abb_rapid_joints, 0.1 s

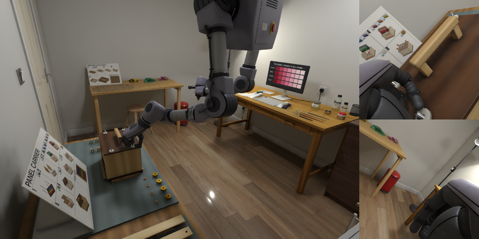R joints -3 -7 81 -64 -55 79, 463 -328 231, 17 -27 -95, 57 -76 32, 12, tips 15 34 124, 22 60 125, 5 61 126, -11 40 66, -27 38 60. L joints -25 11 96 -27 -50 68, 309 410 170, 2 3 -100, -67 -74 -4, 7, tips 15 -30 108, 22 -59 110, 5 -45 63, -12 -42 56, -28 -40 52. Torso joints 789. Base. Camera -397 884 669, 60 -70 -39, -75 -66 2
T_ROB_R: MoveAbsJ [-3.3,-7.0,80.7,-63.6,-54.5,79.0], vmax, fine, tool0;
T_ROB_R: g_MoveTo 11.9;
T_ROB_R: Set_thumb [14.8,33.5,124.4];
T_ROB_R: Set_index [21.6,60.1,125.5];
T_ROB_R: Set_middle [5.0,60.7,125.5];
T_ROB_R: Set_ring [-11.3,40.2,66.0];
T_ROB_R: Set_little [-27.1,37.8,59.7];
T_ROB_L: MoveAbsJ [-24.8,11.2,96.1,-27.4,-50.0,68.5], vmax, fine, tool0;
T_ROB_L: g_MoveTo 7.0;
T_ROB_L: Set_thumb [14.9,-30.0,108.4];
T_ROB_L: Set_index [22.0,-59.2,109.8];
T_ROB_L: Set_middle [5.0,-44.7,63.1];
T_ROB_L: Set_ring [-11.7,-42.3,55.8];
T_ROB_L: Set_little [-27.6,-39.7,51.5];
Set_torso [788.5];
Set_base [0.0,0.0,0.0];

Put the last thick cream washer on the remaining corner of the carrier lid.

T_ROB_R: g_MoveTo 12.1;
T_ROB_R: Set_thumb [14.9,33.3,124.4];
T_ROB_R: Set_index [21.7,60.0,125.5];
T_ROB_R: Set_middle [5.0,59.9,125.6];
T_ROB_R: Set_ring [-11.4,40.1,65.5];
T_ROB_R: Set_little [-27.4,37.8,59.8];
T_ROB_L: MoveAbsJ [-25.0,11.4,96.8,-27.2,-50.5,68.2], vmax, fine, tool0;
T_ROB_L: g_MoveTo 8.4;
T_ROB_L: Set_thumb [14.8,-29.3,108.3];
T_ROB_L: Set_index [22.0,-60.4,109.8];
T_ROB_L: Set_ring [-11.6,-42.3,55.8];
T_ROB_L: Set_little [-27.4,-39.8,51.4];
Set_base [0.0,0.1,0.0];
